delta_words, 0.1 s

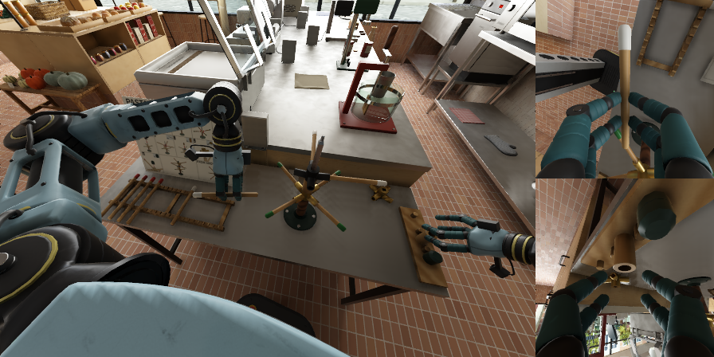R 492 498 215, -32 72 61, -89 0 -46, 44, tips 18 -30 131, 19 30 131, -19 31 131, -19 -30 131. L -94 383 259, -6 96 -27, -5 27 96, 5, tips 19 11 130, 19 -11 131, -19 -10 131, -19 11 130. Base. Camera 1369, 0 78 63, 100 0 0

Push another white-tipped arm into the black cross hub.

R right 0 tipaway 0 open 1i500500500m500499500r500500500 L right 28 up 14 near 9 tipnear 2 ccw 12 close 5t500480490i500530480m500531480r500471482 B500500500
